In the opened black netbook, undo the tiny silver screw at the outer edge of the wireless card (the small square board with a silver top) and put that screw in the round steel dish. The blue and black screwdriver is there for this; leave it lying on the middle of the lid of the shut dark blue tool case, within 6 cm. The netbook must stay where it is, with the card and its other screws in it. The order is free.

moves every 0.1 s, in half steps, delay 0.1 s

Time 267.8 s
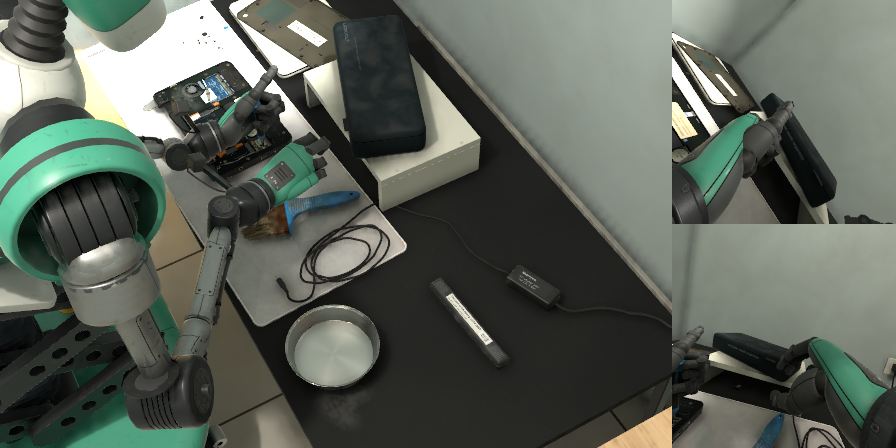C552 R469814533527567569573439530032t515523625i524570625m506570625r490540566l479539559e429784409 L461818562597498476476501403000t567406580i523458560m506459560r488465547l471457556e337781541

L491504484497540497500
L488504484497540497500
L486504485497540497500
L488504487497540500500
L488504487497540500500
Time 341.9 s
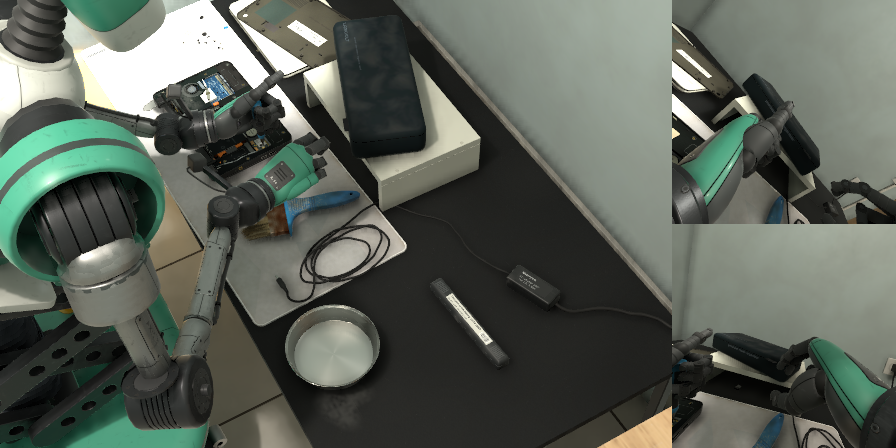C552 R469813533527567569573439530032t515523625i524570625m506570625r490540566l479539559e429784409 L460819559592498461461502408000t567406580i523459559m506460560r488464547l471458555e336780546

L502518518496456496500
L501518520496456496500
L500518518496456496500
L496518513497466495500
hold
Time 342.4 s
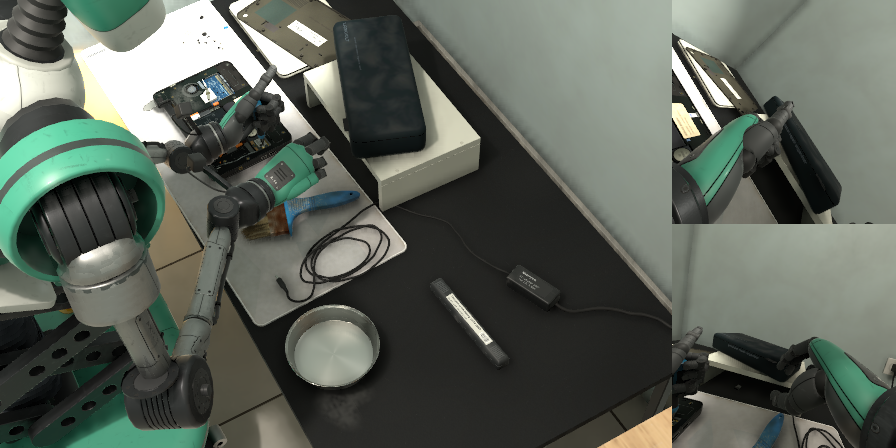C552 R469813533527567569573439530032t515523625i524570625m506570625r490540566l479539559e429784409 L462818565600499494494502400000t567405580i523460559m506460559r488464547l471457555e342785522

hold
L495514503
L496512502
L494508500m500496496
L495504503497498495500
L495498503
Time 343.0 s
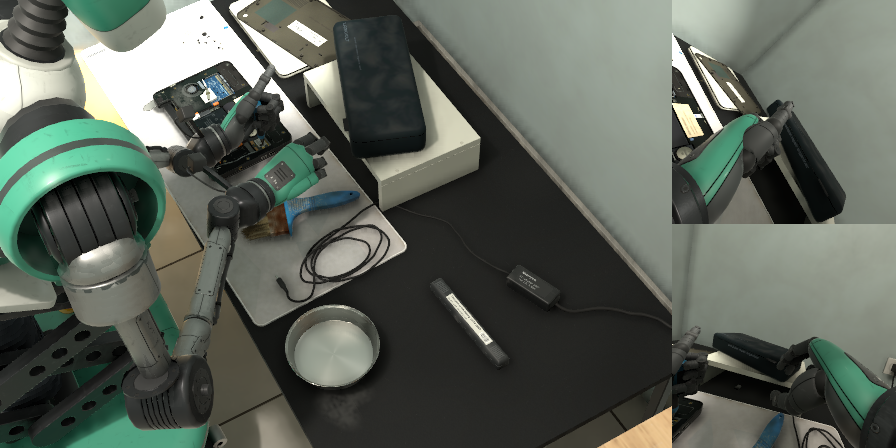C552 R469813533527567569573439530032t515523625i524570625m506570625r490540566l479539559e429784409 L462818565600498496496501400000t567405580i523460559m506460559r488464547l471457555e342785521

L496488502
L496476502
L497470503
L499480501
hold
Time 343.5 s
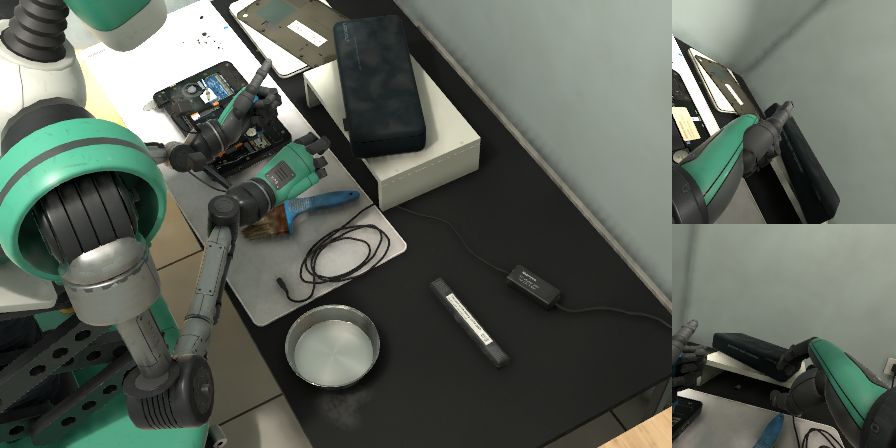C552 R469813533527567569573439530032t515523625i524570625m506570625r490540566l479539559e429784409 L461813566600496496496500400000t566405580i522459559m506460559r488464547l471457555e341784519

hold
hold
R504498493508496512500
R508498485517490526500
R512498478526486537500
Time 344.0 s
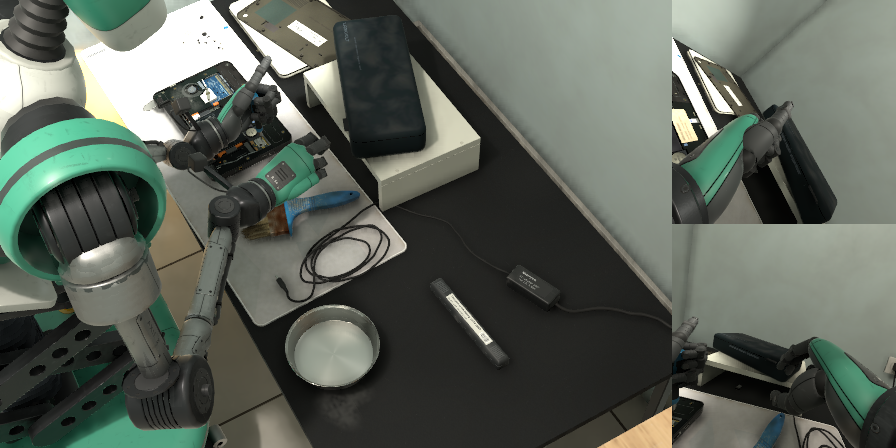C552 R470813533522565572576442530032t515523625i524570625m506570625r490540566l479539559e431783406 L461813565600496496496500400000t566405580i522459559m506460559r488464547l471457555e341784519

R513496474531484544500 L500496497
R513496474535484548500 L504476490
R513494477535482548500e447506490 L509454481
R512498478529484545500e392522524 L517448467500506500500
R510504477525486541500e392522543 L522450455500514500500
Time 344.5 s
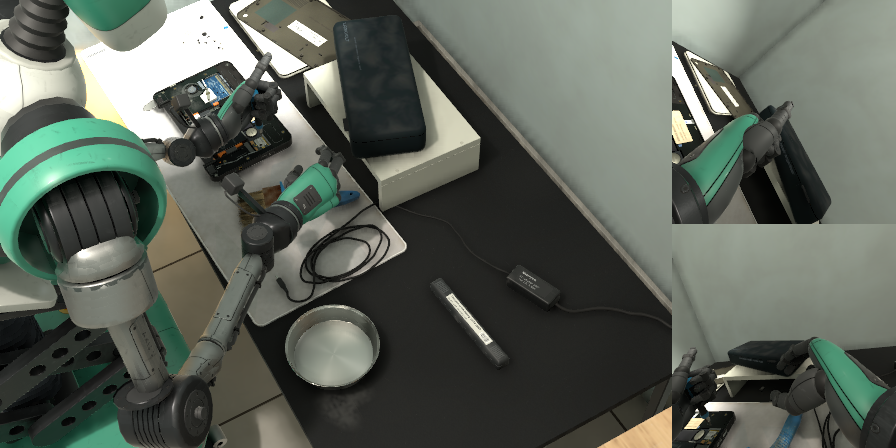C552 R472811527487543589590467529032t515523625i524570625m506570625r490540566l479539559e421783403 L463807563600496496496500400000t566405580i522459559m506460559r488464547l471457555e340783513

R507504477525488538500e433514536 L529456440500522500500e488498511
R509498478526486537500 L538466421501532501500
R508498483525488535500 L543472413501538501500
R508498485523490531500 L543474413501540501500
R505500488518490524500 L539476417501538501500
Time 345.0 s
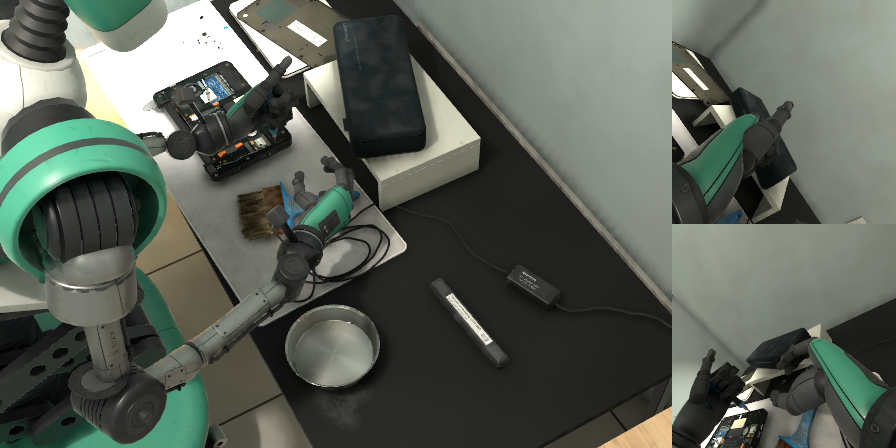C552 R473810522466514593593491535032t515523625i524570625m506570625r490540566l479539559e412786409 L472797543596497471471501404000t566405580i522459559m506460559r488464547l471457555e339784519

R505500491514492520500 L538480427500534503500
R503498494509494514500 L532482437499530501500
R500500497505498507500 L527484446500526500500
R500500500 L523486456500520500500
L521490462501516501500
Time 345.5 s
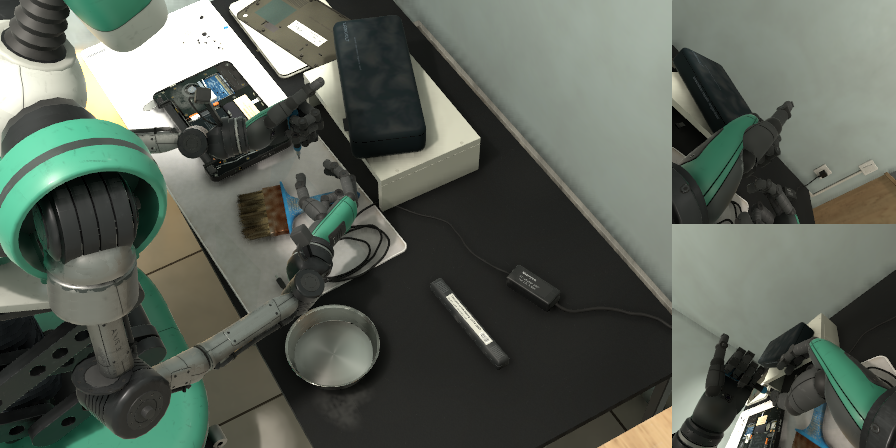C552 R474809520461500592592500539032t515523625i524570625m506570625r490540566l479539559e413786410 L480792524584498446446500416000t566405580i522459559m506460559r488464547l471457555e344786528

L514494472501512501500
hold
L500498497500502500500
hold
hold
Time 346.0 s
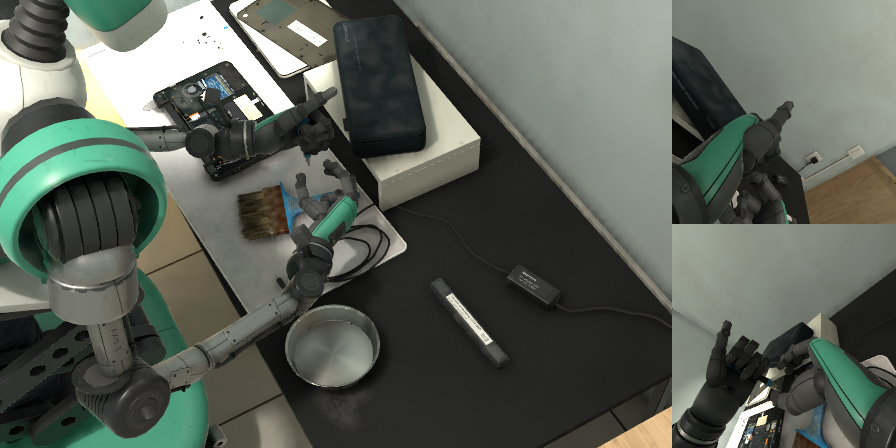C552 R474809520461500592592500539032t515523625i524570625m506570625r490540566l479539559e413786410 L482791519580498440440500420000t566405580i522459559m506460559r488464547l471457555e346786530

hold
R495496514
R489492530
R485492538
R484494536
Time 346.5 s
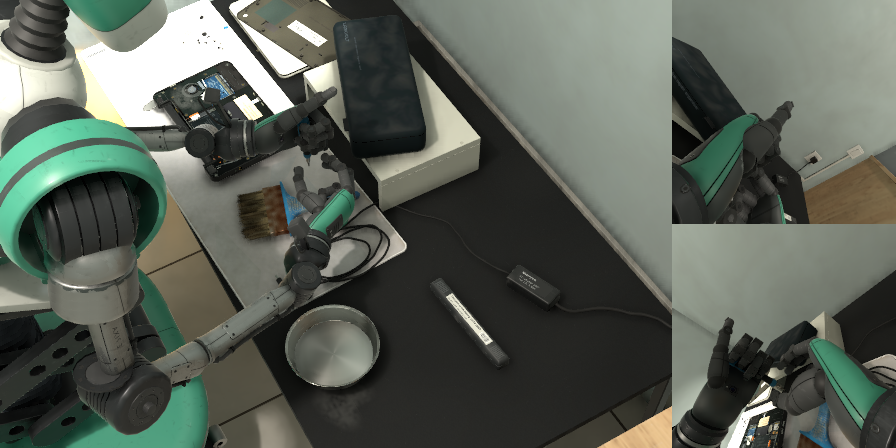C552 R472808525461500592592500539032t515523625i524570625m506570625r490540566l479539559e413787413 L482791519580498440440500420000t566405580i522459559m506460559r488464547l471457555e346786530

R486498531
R489498525
R494500513
R499500504
hold
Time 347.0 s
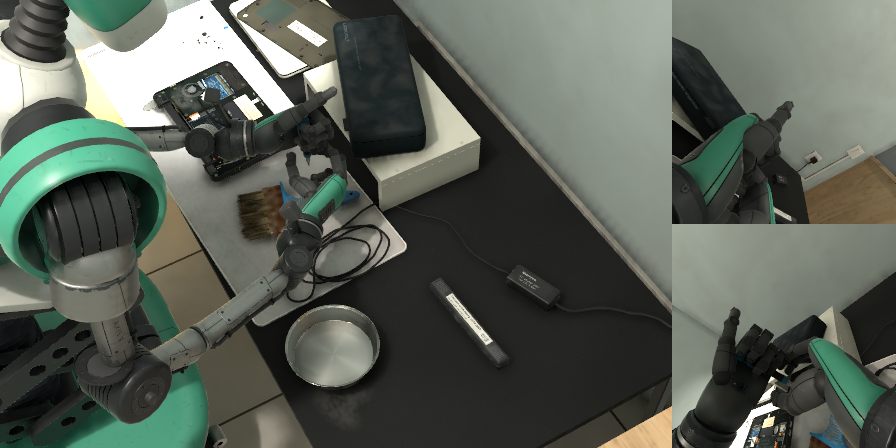C552 R470808530461500592592500539032t515523625i524570625m506570625r490540566l479539559e413787416 L482791519580498440440500420000t566405580i522459559m506460559r488464547l471457555e346786530

hold
Rt500504500i500498500m500498501
Rt500506500i500495500m500496501
Rt500506500m500495500
Rt500506500i500495500m500494500
Rt500505500i500495500m500494500
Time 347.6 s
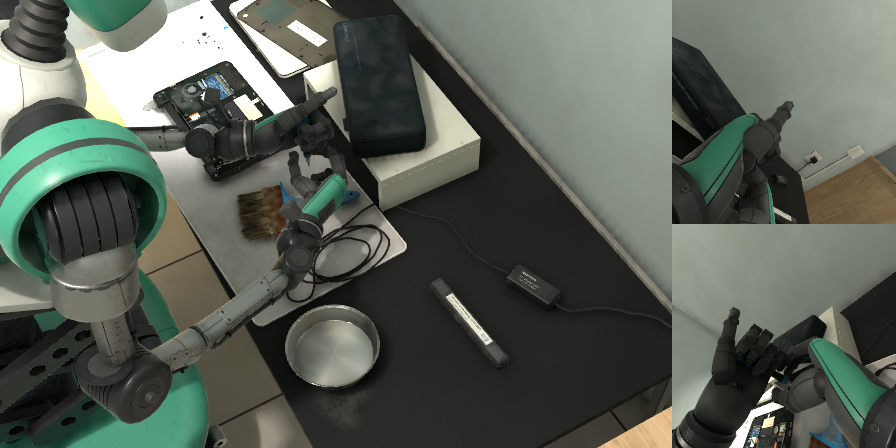C552 R470808530461500592592500539022t515529625i524565625m506566625r490540566l479539559e413787416 L482791519580498440440500420000t566405580i522459559m506460559r488464547l471457555e346786530

Rt500505500i500495500m500495500
Rt500505500i500495500m500494500
Rt500505500i500495500m500494500
Rt500505500i500494500m500494500
Rt500503499i500498500m500498499
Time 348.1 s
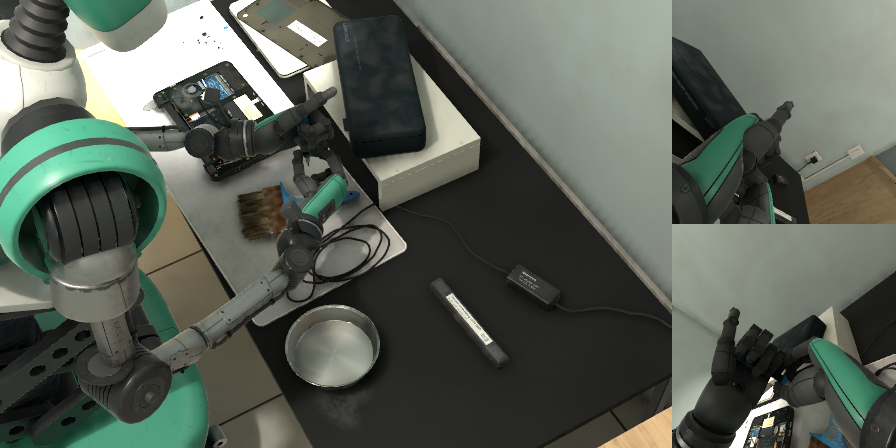C552 R470808530461500592592500539008t515535625i524559626m506558626r490540566l479539559e413787416 L482791519580498440440500420000t566405580i522459559m506460559r488464547l471457555e346786529

Rt501509497i499496498m500496497r500500499l500500499
Rt501514495i498494497m500494496r500500497l501500497
Rt501515494i498493497m500493496
Ri499492498m500492497r500500497l501501497
Ri499492497r500500497l501501497
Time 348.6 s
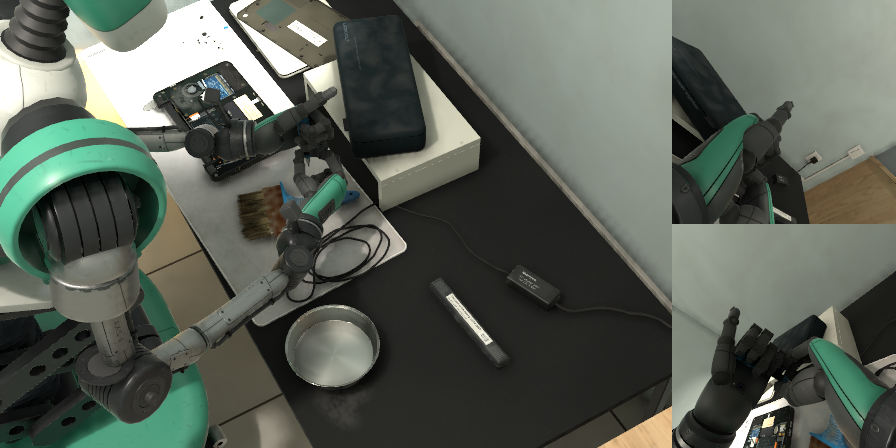C552 R470808530461500592592500539005t515538624i523558625m506558625r490540563l479539556e413787416 L482791519580498440440500420000t566405580i522459559m506460559r488464547l471457555e346786529

Rt501513496
Rr500500497l500500498
hold
Ri499493498r500501497l500500498
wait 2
Rr499501498l500501499 Li500498500m500497501r500500503l500500502
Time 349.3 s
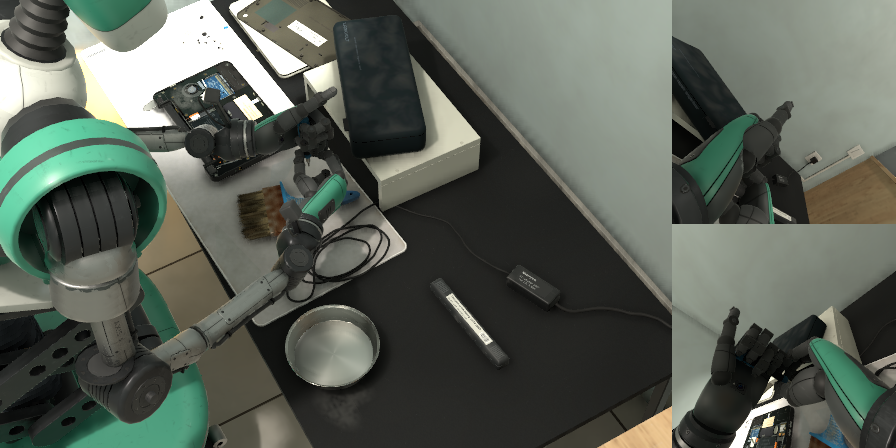C552 R470808531461500592592500539005t515538624i524558625m507557626r491541558l479540552e413787416 L482791519580498440440500420000t566405580i522459559m506460559r488464547l471457555e346786529

Li499494520m499494523r501499525l500497516
L499500501i500474540m499472545r500482548l498483531
Li501466539m500462544r499457552l497477529
Rt501506498r500501499l500501499 L500498500m500466526r498463530l497480517
Rt501504498i499498499m500498499 Lr499475510
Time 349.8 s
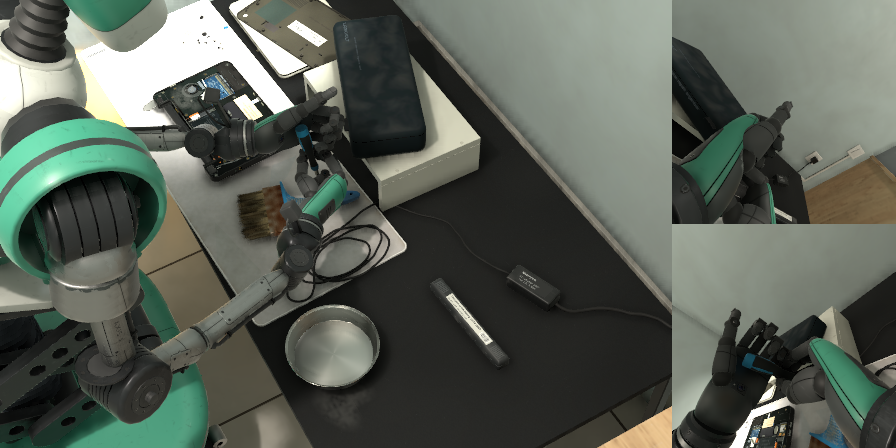C552 R470808530461500592592500539000t515545622i523554624m506553624r490542556l479541551e413787416 L482791519580498440440500420000t565404580i523433601m505431607r488438601l469440588e346786530

Rt501506498i499497499m500497499l500501500 Li500491502m500490502r499490503l499494502
Rt501508497i499496499m499496498
Rt499494502i501503501m500502501r500500502l500499502 Lr500498501
Rt499498502i501498501m500498501r500498511l501497509
Rt500497502i501499501m500500501r500498507l501498506
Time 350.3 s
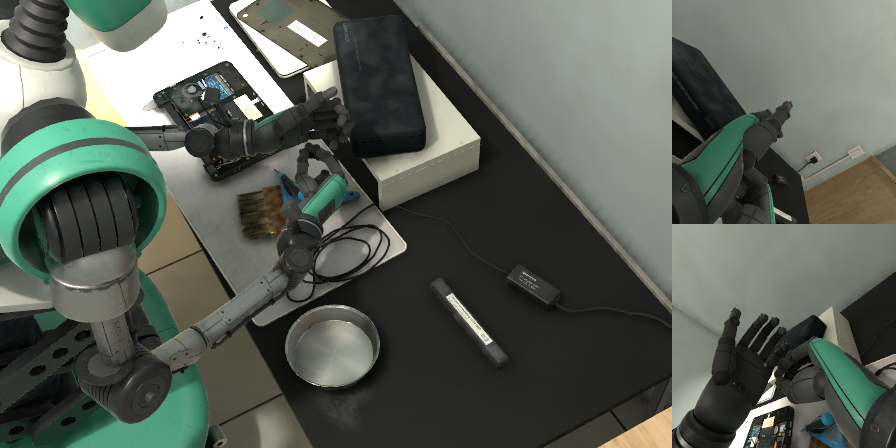C552 R470808530461500592592500539000t515543623i523555625m506553624r490542557l478541552e413787416 L482791519580498440440500420000t565404580i523420605m505416611r487422606l468432591e346786530

R508500483t500490501i500507500m500509501
R520502454t500484500i500514500m500512500r500500502l500500502e510494468
R534504423499502499500t500481500i500516500m500517500e509490451 L491492513
R546500404498506496500t500481500i500518500m500518500e500484443 L476478532
R551490392494514492500t500487500i500513500m500515500r500500501 L465476552507504507500
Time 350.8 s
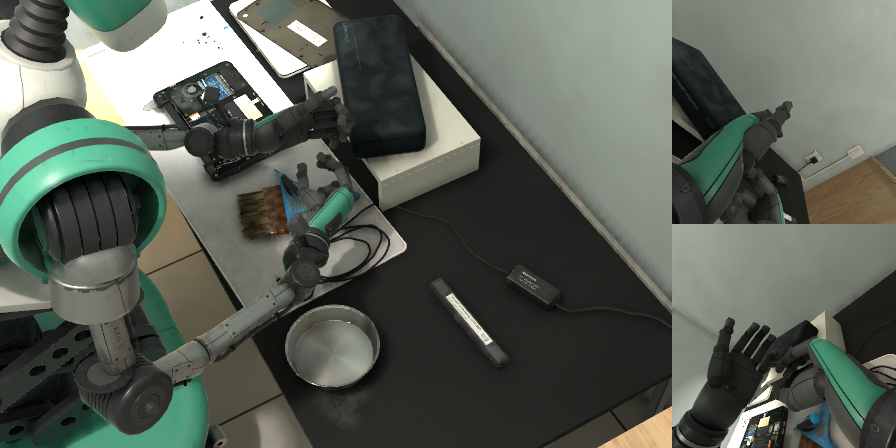C552 R475809519462501593593500538028t515525625i524569626m506568625r490541565l478539559e414785407 L481790521580498440440500420000t565404580i523420605m505416611r487422606l468432591e344785532

R552482391491520486500 L458484562519508517500
R553478389488526484500m500503500 L461502559531512528500
R555474391488528484500 L470522548539516538500
R555472391488528484500e465476461 L478532539543518542500
R555474391488528481500e467478471 L481534536546518541500
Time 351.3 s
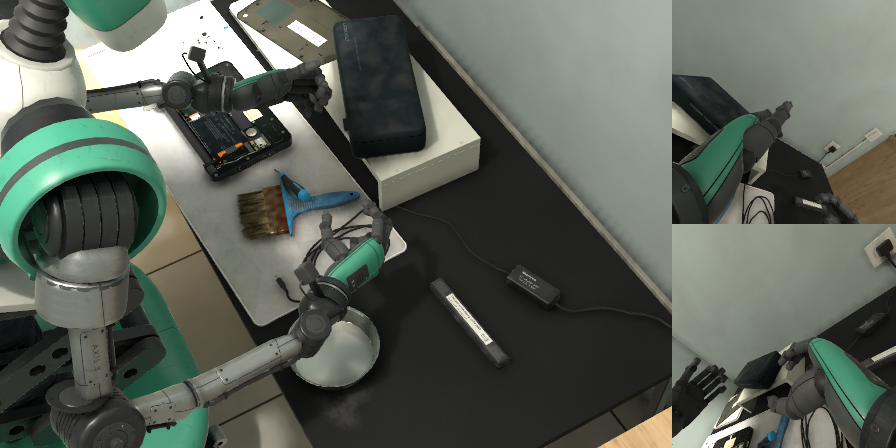C552 R490804490483514598598490519049t515515624i524579625m506579625r490541566l478539559e406778393 L471792535570531436432504427000t565404580i523420605m505416611r487422606l468432591e337782540

R555474391488530481500e466480478 L482538529546518541500
R554472392486530482500 L481542524546518544500
R554470392482532484500 L482550514545516543500
R551468392476532484500 L485558502543516542500
R548464393471534485500 L487562491540516539500
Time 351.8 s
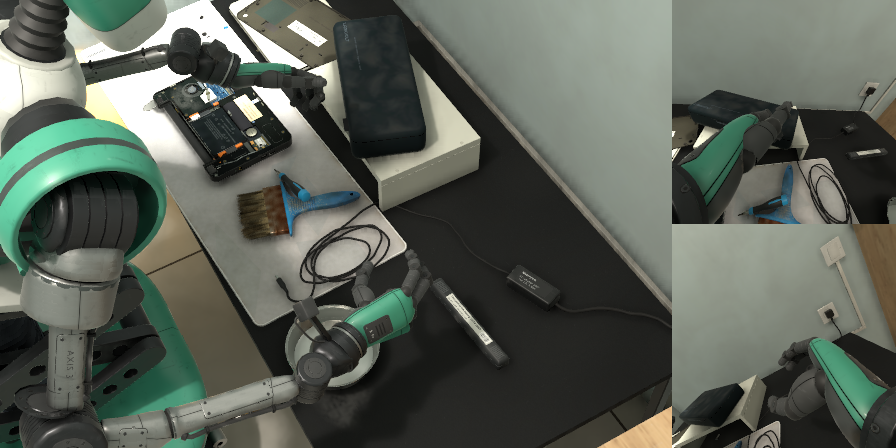C552 R505796461513529595597475494050t515515624i524579625m506579625r490541566l478539559e398772387 L465805542539577450419503441000t565404580i523420605m505416611r487422606l468432591e343781550

R545462396467536486500e494450444 L488560484537514533500
R541464403468534488500e503438433 L489556482531512528500
R539468411470532489500 L491548484527512524500
R534472423473528492500 L492542488521510522500
R528474436477524493500 L494534489517506518500
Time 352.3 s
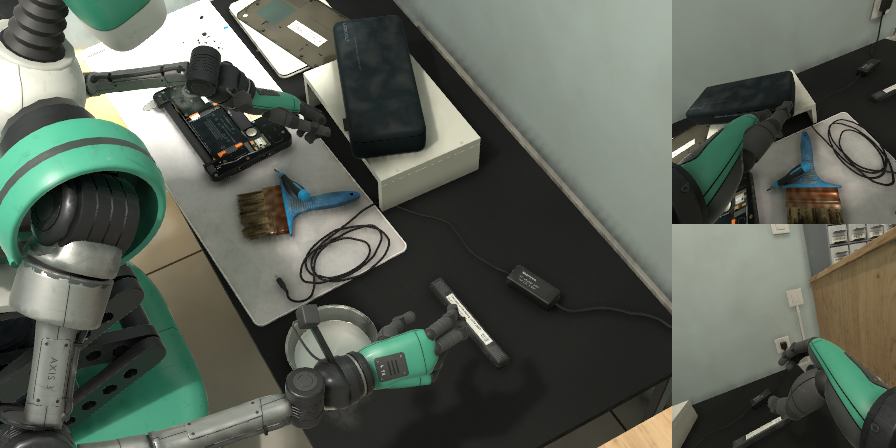C552 R518788435543551575589460476050t515515624i524579625m506579625r490541566l478539559e400756370 L461821539510596474413496451000t565404580i523420605m505416611r487422606l468432591e351782551

R521480449483518492500 L497520492512504511500
R518484459487514494500
R513490474491510498500
R505496488496506499500
hold
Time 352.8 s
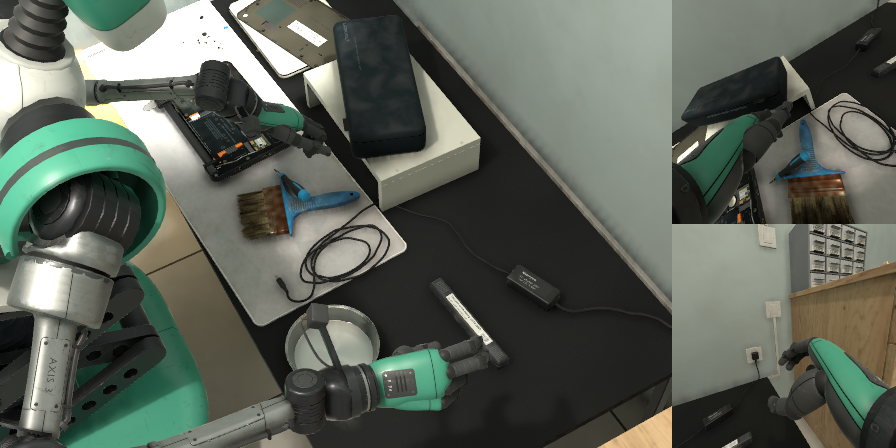C552 R523784424554557561583453470050t515515624i524579625m506579625r490541566l478539559e404747364 L460825538503598480412493453000t565404580i523420605m505416611r487422606l468432591e353783550

R500500500500500500500
hold
hold
Lt503504502i500499503
Lt512525516i500493512m500497504r500505498l500501500
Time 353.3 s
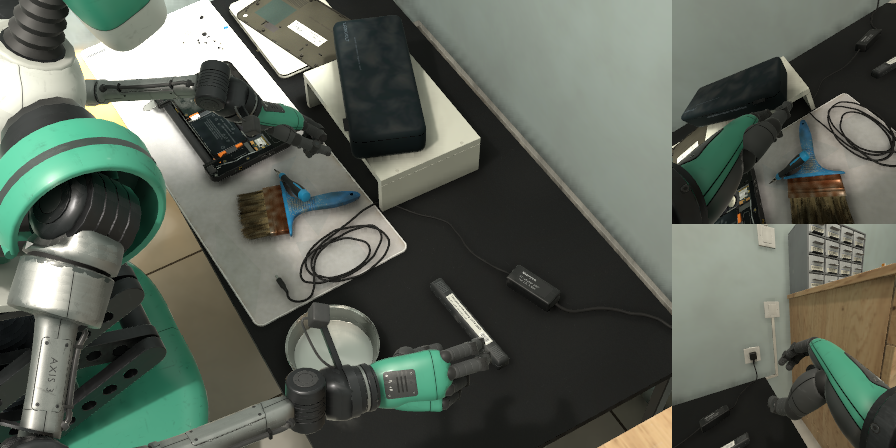C552 R523784423555557561583453470050t515515624i524579625m506579625r490541566l478539559e404747364 L460825538503598480412493453000t565405580i523419606m505416611r487422606l468432591e353783550

Lt504556535i500484519m500490510r501520492l502509497
Lt474582541i501479515m501484512r502532477l506522489
Lt446581528i501484506m501485509r503530466l509526476
Lt451550511m501492504r502517471l512518474
Lt473527498m501494501l507506482
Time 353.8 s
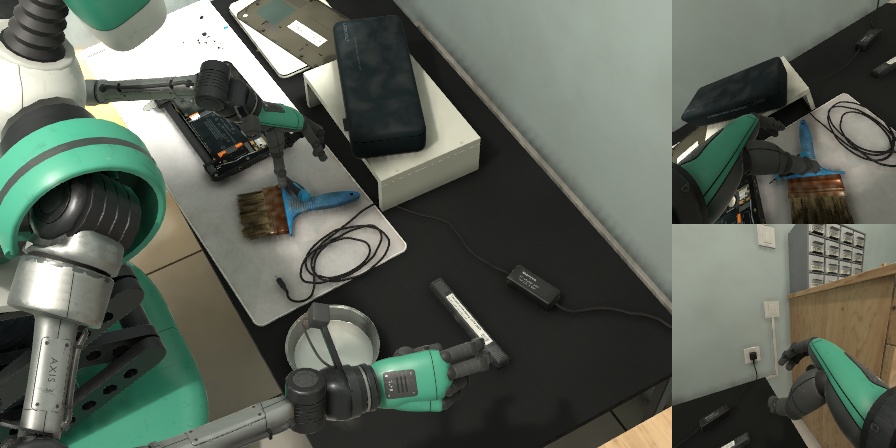C552 R523784423555557561583453470050t515515624i524579625m506579625r490541566l478539559e404747364 L460825538503598480412493453090t529501626i524394624m506397625r490459572l477459568e353783550

Lt489511497m500497501r500501494l502501494
Lt493506498l501500497
Ll500500498
hold
L500500500t499493501i500503501m500503500
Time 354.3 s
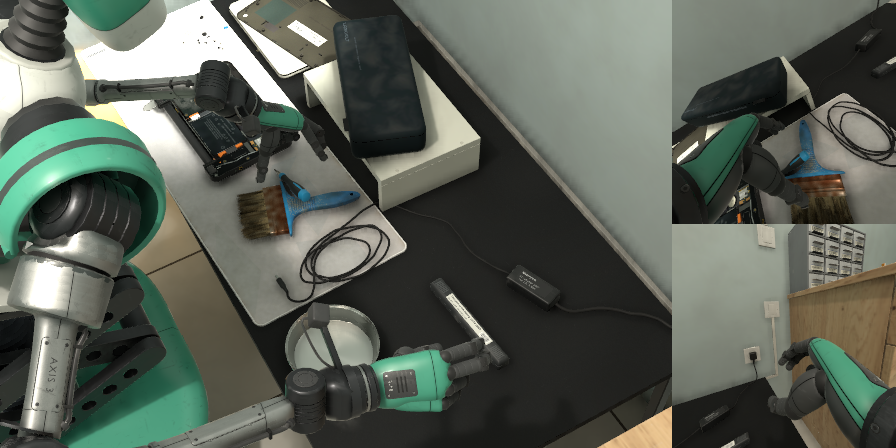C552 R523784423555557561583453470050t515515624i524579625m506579625r490541566l478539559e404747364 L460825538503598480412493453096t516512623i524395624m506394626r490460566l478461560e353783550

L499506501t499487501i500509501m500508500
L500514503497498500500t499485501i500512501m500511500
L502518504497496500500t500488500i500510500m500511500
L502516504497496500500t500488500i500509499m500511500
L500514503496496499500t500486500i500510500m500512500
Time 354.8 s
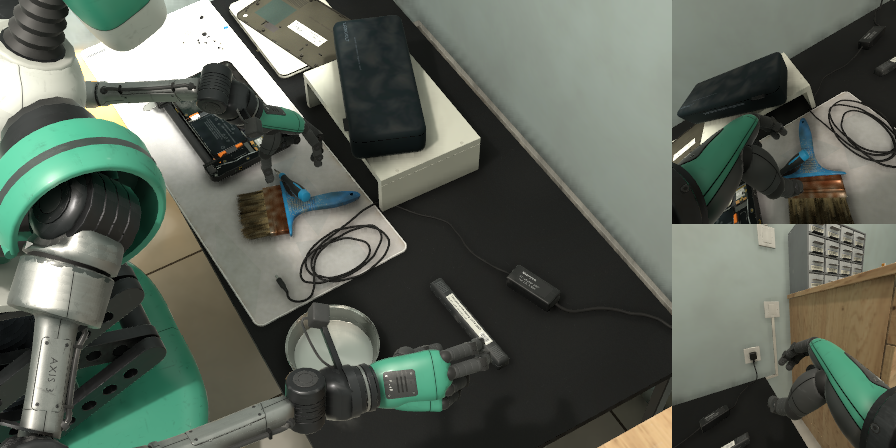C552 R523784423555557561583453470050t515515624i524579625m506579625r490541566l478539559e404747364 L461828539503598479413493451069t515493624i524410626m506408626r490460566l478461560e353783549

L500516503496496499500t500485500i500511500m500512500
L501518501499496499500t500488500i500512500m500512500
L501516501499496499500i500511500m500512500
L500516503497496500500t500499500i500505500m500506500
L502516504497496500500t500499500i500506500m500506500
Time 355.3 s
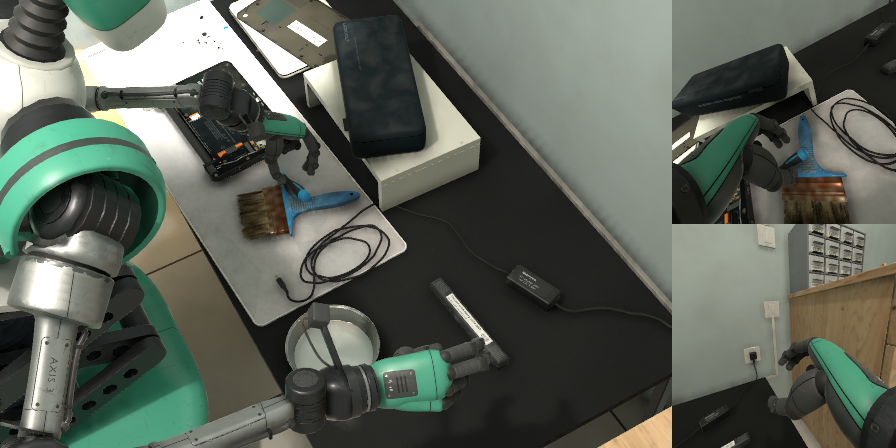C552 R523784423555557561583453470050t515515624i524579625m506579625r490541566l478539559e404747364 L461833540505597476415492448036t515477624i524426626m506427626r490460566l478461560e352784548

L502516504497496497500t500498499i500503499m500502499
L500516503t501489498i500506499m500506498r500500498l501500498
L500512503499498499500t500499500i500501500m500501500r501500500l501500500
L501510501t500494499i500504500m500504500r500500499l500500499
L500510500t499505501i500499500m500499501r500500501l500500501
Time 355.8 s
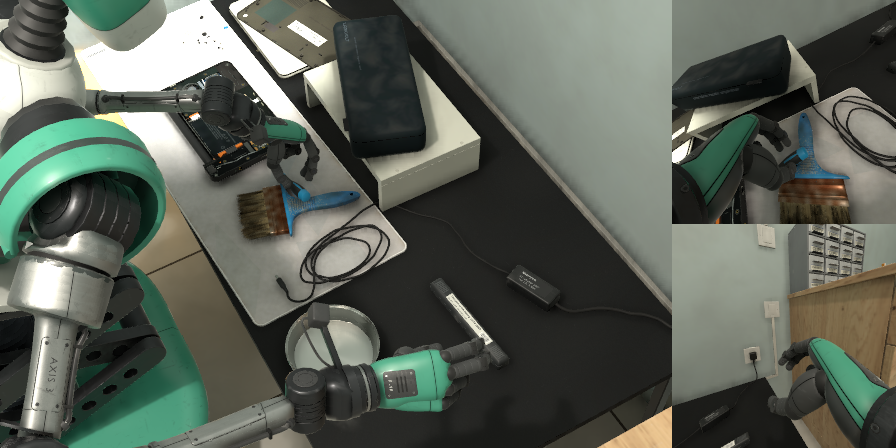C552 R523784423555557561583453470050t515515624i524579625m506579625r490541566l478539559e404747364 L461837540507596474416492447026t515472624i524432625m506431625r490460565l479461559e352784547

L500510500i500499500
L500508500t500505501
L500508500
L500510500
L499510499
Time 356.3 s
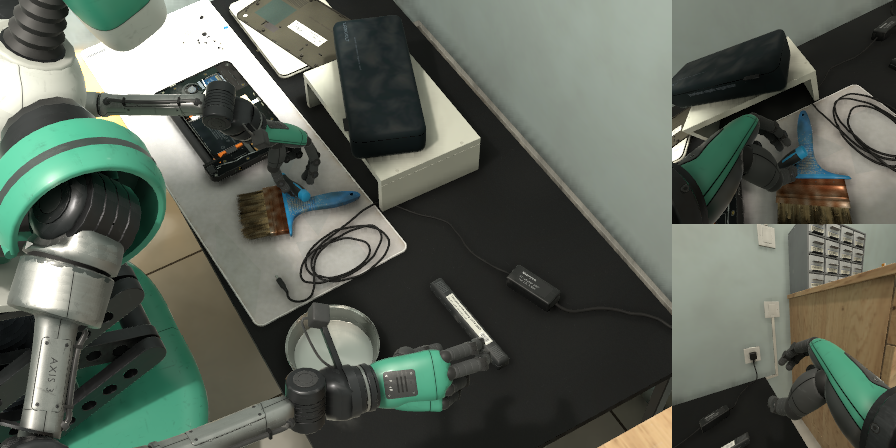C552 R523784423555557561583453470050t515515624i524579625m506579625r490541566l478539559e404747364 L461839540507596474416492447030t515476624i524431625m506430625r490460566l479461560e352784546

L500510500
L500508500
L500504500
hold
hold
L500500500
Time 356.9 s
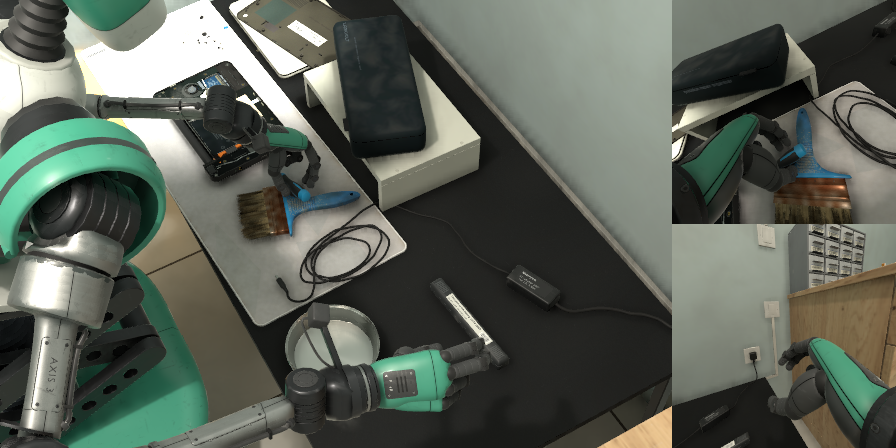C552 R523784423555557561583453470050t515515624i524579625m506579625r490541566l478539559e404747364 L461841540507596474416492447030t515476624i524431625m506430625r490460566l479461560e352784546

L500502500
L500506500
L500506500
L500506500
L500506500
L500506500
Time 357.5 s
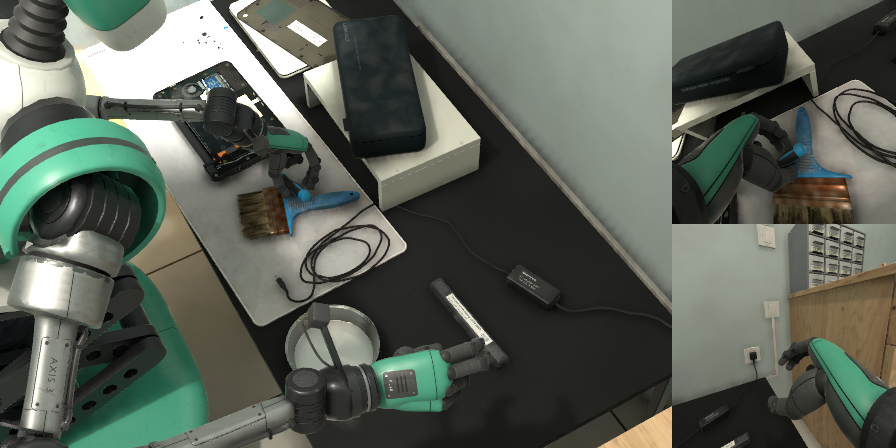C552 R523784423555557561583453470050t515515624i524579625m506579625r490541566l478539559e404747364 L461843540507596474416492447030t515476624i524431625m506430625r490460566l479461560e352784546

L500500500
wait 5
Lt500499500
Lt500497500i500501500m500502500
Lt500494500i500504500m500505500
hold
Lt500495500i500504500m500505500
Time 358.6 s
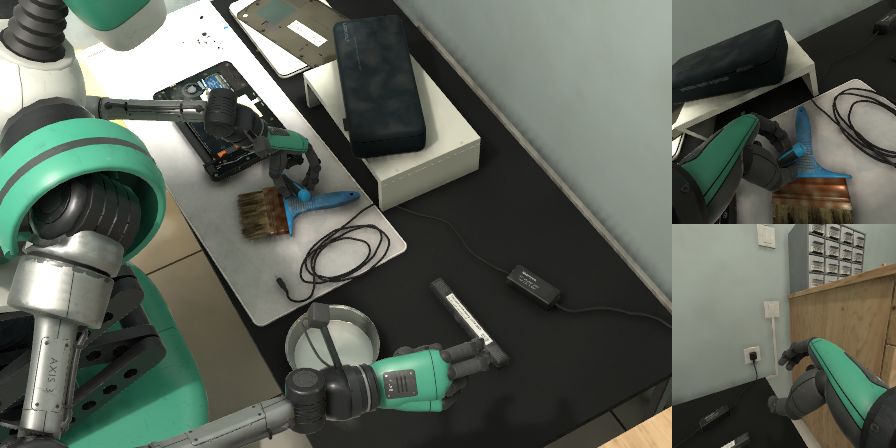C552 R523784423555557561583453470050t515515624i524579625m506579625r490541566l478539559e404747364 L461843540506596474416491447024t515473625i524433625m506434625r490460566l479461560e352784546

Lt500495500i500504500m500505500
Lt500495500i500504500m500505500
Lt499497500i500504500m500503500
Lt500496499i500501500
Lt500491497i499503499m500504498r500500499l500500499
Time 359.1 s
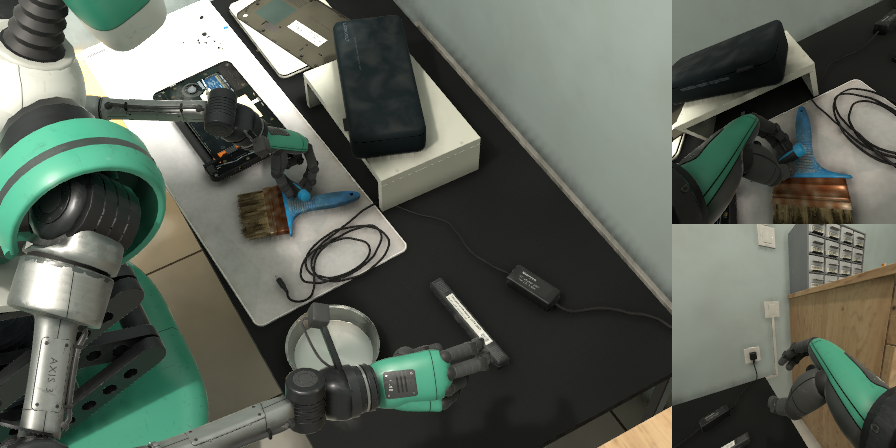C552 R523784423555557561583453470050t515515624i524579625m506579625r490541566l478539559e404747364 L461843540507596474416492447017t515470625i524437626m506438626r490460566l479461560e353784546

Lt501485495i499505498m500506497r500500497l501500497
Lt501484495i499506498m500507497
Li499507498m500508497r500500497l501500497
Lt500488496i499506498m500507497r500500497
Lt500490498i499505499m500506498l500500498
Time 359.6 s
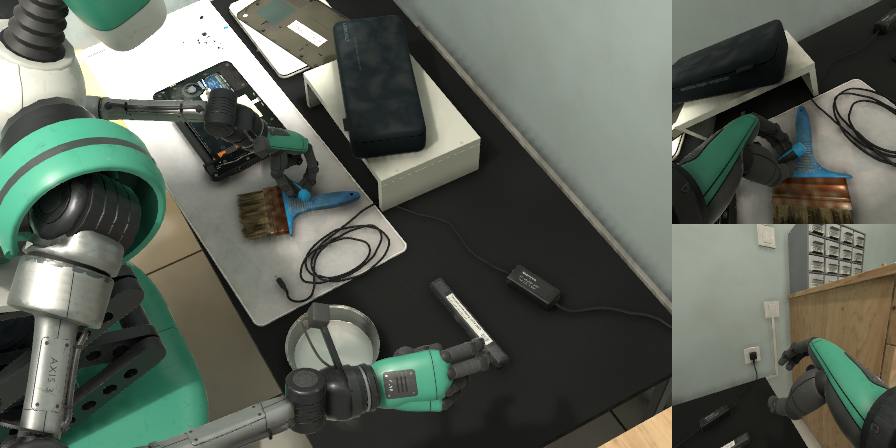C552 R523784423555557561583453470050t515515624i524579625m506579625r490541566l478539559e404747364 L461843540507596474416492447015t516468624i523437625m506439626r490460562l479461556e352784546

Lr500500497l500500498
Ll500499498
Lr500499497l500499498
hold
Li500505498l500499498
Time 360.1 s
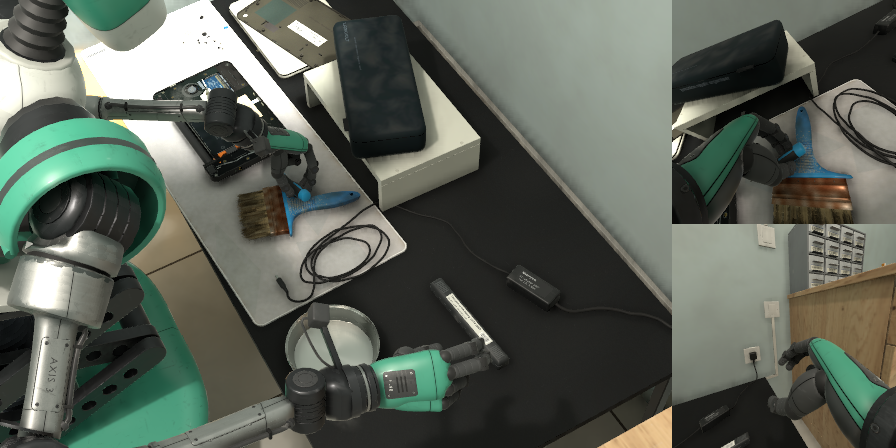C552 R523784423555557561583453470050t515515624i524579625m506579625r490541566l478539559e404747364 L461843540507596474416492447016t516469625i523437626m506438626r490459558l479460553e353784546

L497496500t500490497r499499498
L499474501
L502446504
L506418508500502500500i499504499r500498499
L508402512501504501500
